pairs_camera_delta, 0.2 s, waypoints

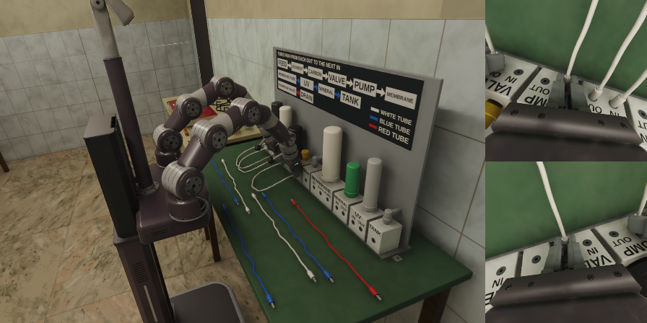R 241 55 1385, 29 68 67, -35 -58 74, 13. L 194 -1 1503, 43 84 33, -32 -21 93, 13. Base. Camera 759, -9 -89 -46

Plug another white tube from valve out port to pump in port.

R: position x=-2 y=+2 z=+0 rotation rx=-0.1 ry=+0.0 rz=+0.1 grip=-13 | L: position x=-3 y=+2 z=-1 rotation rx=-0.2 ry=+0.0 rz=+0.3 grip=-12 | base forward=-1 left=+0 turn_left=+0.0
